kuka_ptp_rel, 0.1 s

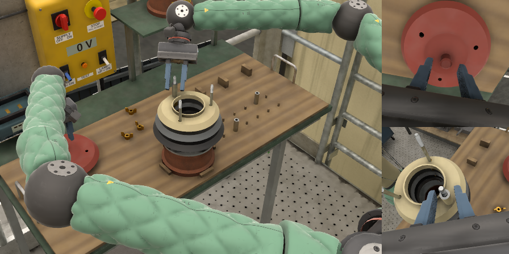R joints 96 22 -93 77 -37 83 -83, 803 93 248, -52 52 -67, 71 71 0, 31. L joints 104 41 -116 72 105 -77 27, 956 393 101, 0 0 -100, 0 100 0, 44. Torso joints 520. Base. Camera -57 746 1043, 58 -48 -66, -63 -78 1

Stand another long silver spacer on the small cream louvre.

R: PTP_REL {A1 -0.04, A2 0.10, A3 0.13, A4 -0.90, A5 -0.01, A6 0.86, A7 -0.53}
